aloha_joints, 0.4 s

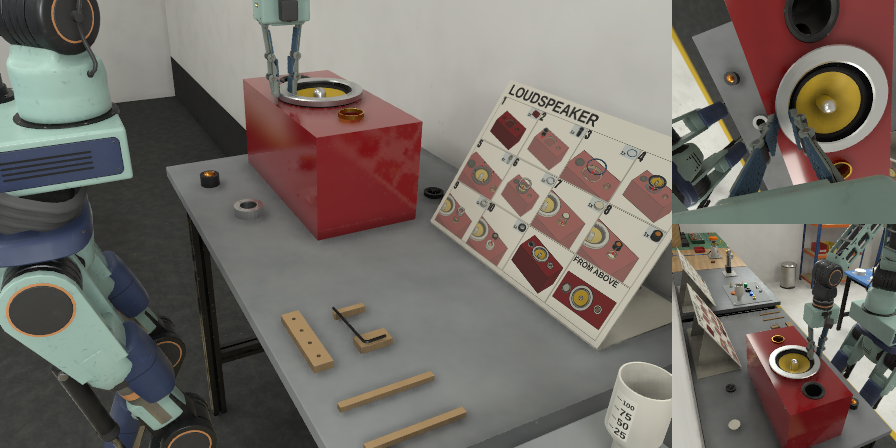R joints -38 22 -22 115 11 46 101, 433 140 231, 0 0 -100, 100 -3 0, 22. Torso joints 396. Base. Camera 16 -979 549, 38 80 -47, 90 -43 0
[-0.665, 0.381, -0.391, 2.006, 0.199, 0.796, 1.764, 0.16, 0.396, 0.000, 0.000, 0.000]

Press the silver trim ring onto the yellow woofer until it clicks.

[-0.660, 0.393, -0.387, 2.010, 0.207, 0.779, 1.757, 0.00, 0.396, 0.000, 0.000, 0.000]
